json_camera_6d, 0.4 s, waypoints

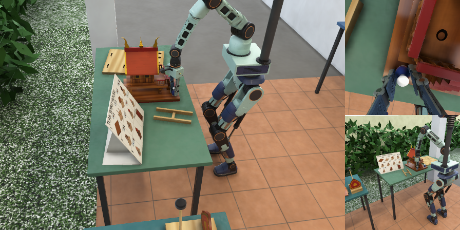R 11 -151 1949, -3 77 64, -60 -52 61, 30. Base. Camera 1903, 4 -77 -63
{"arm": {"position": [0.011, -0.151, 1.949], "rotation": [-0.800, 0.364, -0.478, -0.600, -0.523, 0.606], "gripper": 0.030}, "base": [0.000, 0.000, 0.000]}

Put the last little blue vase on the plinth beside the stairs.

{"arm": {"position": [0.011, -0.150, 1.949], "rotation": [-0.800, 0.364, -0.477, -0.600, -0.523, 0.606], "gripper": 0.051}, "base": [0.000, 0.000, 0.000]}
